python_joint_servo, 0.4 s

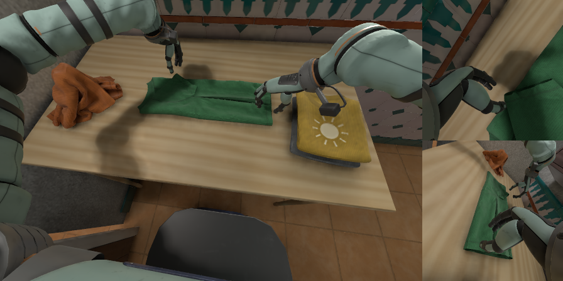R joints 79 66 -55 118 106 -68 18, 498 -98 853, 0 0 -100, 37 93 0, 34, tips 13 16 104, 17 63 105, 4 63 105. L joints 95 61 -73 84 103 -81 59, 650 209 840, -24 4 -97, -95 17 25, 40, tips 13 -13 104, 18 -66 105, 3 -66 105. Torso joints 125. Base. Head 8 48. Camera 218 11 1204, 41 9 -91, 13 -99 -4
right.servo_j([1.382, 1.160, -0.952, 2.058, 1.849, -1.185, 0.318])
right.gripper.move(0.034)
right.move_thumb(0.013, 0.016, 0.104)
right.move_index(0.017, 0.063, 0.105)
right.move_middle(0.004, 0.063, 0.105)
left.servo_j([1.663, 1.066, -1.269, 1.458, 1.795, -1.414, 1.038])
left.gripper.move(0.040)
left.move_thumb(0.013, -0.013, 0.104)
left.move_index(0.018, -0.066, 0.105)
left.move_middle(0.003, -0.066, 0.105)
torso.move(0.125)
base.move(0.000, 0.000, 0.000)
head.move(0.138, 0.839)

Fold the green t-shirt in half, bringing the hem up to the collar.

right.servo_j([1.347, 1.133, -0.934, 2.008, 1.981, -1.215, 0.062])
right.move_index(0.017, 0.062, 0.105)
left.servo_j([1.615, 1.070, -1.272, 1.476, 1.746, -1.365, 1.033])
